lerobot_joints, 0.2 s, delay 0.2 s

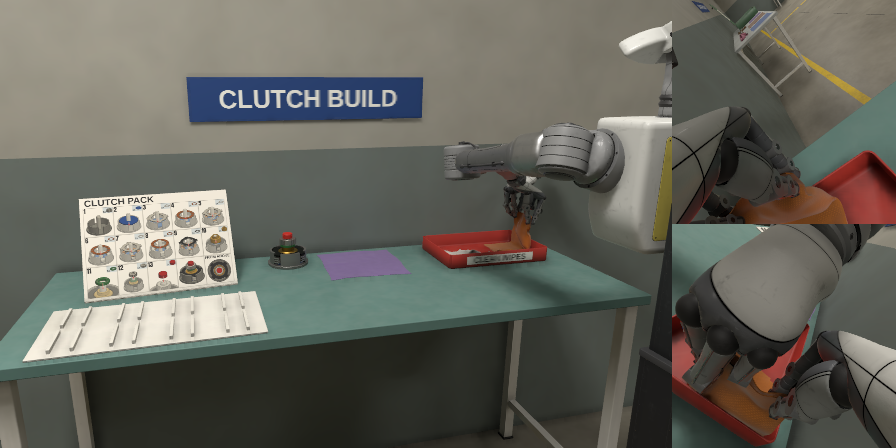R joints 74 35 -63 63 107 -64 -58, 766 -95 127, 7 0 -100, 0 100 0, 0, tips 17 43 136, 27 57 137, 7 57 136, -11 47 60. L joints 77 26 -72 81 92 -51 -26, 676 -99 122, 7 0 -100, 0 100 0, 0, tips 17 -41 136, 25 -54 136, 7 -55 136, -11 -47 60. Torso joints 809. Base. Camera -885 984 564, 94 -23 -25, -24 -97 0
{"right_j1.pos": 73.7, "right_j2.pos": 35.2, "right_j3.pos": -63.3, "right_j4.pos": 63.0, "right_j5.pos": 107.5, "right_j6.pos": -64.4, "right_j7.pos": -57.9, "right_grip.pos": 0, "right_thumb_x.pos": 17.1, "right_thumb_y.pos": 43.0, "right_thumb_z.pos": 136.2, "right_index_x.pos": 27.3, "right_index_y.pos": 56.8, "right_index_z.pos": 136.5, "right_middle_x.pos": 6.6, "right_middle_y.pos": 56.9, "right_middle_z.pos": 136.1, "right_ring_x.pos": -10.8, "right_ring_y.pos": 47.0, "right_ring_z.pos": 60.3, "left_j1.pos": 76.8, "left_j2.pos": 25.7, "left_j3.pos": -72.4, "left_j4.pos": 81.1, "left_j5.pos": 92.1, "left_j6.pos": -51.3, "left_j7.pos": -26.2, "left_grip.pos": 0, "left_thumb_x.pos": 16.8, "left_thumb_y.pos": -40.8, "left_thumb_z.pos": 135.9, "left_index_x.pos": 25.5, "left_index_y.pos": -53.7, "left_index_z.pos": 135.5, "left_middle_x.pos": 7.3, "left_middle_y.pos": -54.9, "left_middle_z.pos": 136.3, "left_ring_x.pos": -10.9, "left_ring_y.pos": -46.8, "left_ring_z.pos": 60.3, "t1.pos": 808.8, "forward.pos": 0.0, "left.pos": 0.0, "turn_left.pos": 0.0}

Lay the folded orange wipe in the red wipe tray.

{"right_j1.pos": 73.3, "right_j2.pos": 35.1, "right_j3.pos": -63.2, "right_j4.pos": 62.2, "right_j5.pos": 107.5, "right_j6.pos": -64.5, "right_j7.pos": -58.8, "right_grip.pos": 0, "right_thumb_x.pos": 19.1, "right_thumb_y.pos": 60.0, "right_thumb_z.pos": 130.2, "right_index_x.pos": 24.2, "right_index_y.pos": 47.8, "right_index_z.pos": 133.7, "right_middle_x.pos": 6.1, "right_middle_y.pos": 50.1, "right_middle_z.pos": 132.7, "right_ring_x.pos": -10.8, "right_ring_y.pos": 46.3, "right_ring_z.pos": 60.4, "left_j1.pos": 76.6, "left_j2.pos": 24.6, "left_j3.pos": -72.9, "left_j4.pos": 79.8, "left_j5.pos": 91.9, "left_j6.pos": -50.7, "left_j7.pos": -26.8, "left_grip.pos": 0, "left_thumb_x.pos": 18.8, "left_thumb_y.pos": -58.2, "left_thumb_z.pos": 130.5, "left_index_x.pos": 23.9, "left_index_y.pos": -47.6, "left_index_z.pos": 133.5, "left_middle_x.pos": 6.3, "left_middle_y.pos": -48.0, "left_middle_z.pos": 132.8, "left_ring_x.pos": -11.1, "left_ring_y.pos": -46.1, "left_ring_z.pos": 60.1, "t1.pos": 809.1, "forward.pos": 0.0, "left.pos": 0.0, "turn_left.pos": 0.0}
